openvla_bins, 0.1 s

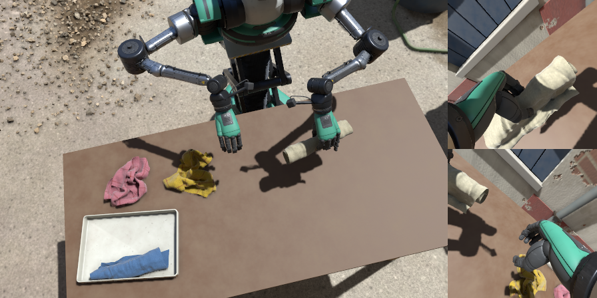R 39 -26 1289, 10 54 84, 24 80 -55, 40, tips 15 19 124, 21 74 125, 4 74 125, -13 74 122, -28 77 109. L 335 -18 1284, 9 47 88, -24 -84 48, 26, tips 18 -15 125, 20 -58 126, 3 -54 127, -12 -51 122, -28 -88 109. Base. Camera 2154, -7 -42 -91

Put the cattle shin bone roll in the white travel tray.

128 128 128 128 128 128 106 128 128 128 128 128 128 128 128 128 128 128 128 128 128 128 128 128 128 128 128 128 31 128 128 128 128 128 128 128 128 128 128 128 128 128 128 128 128 126 128
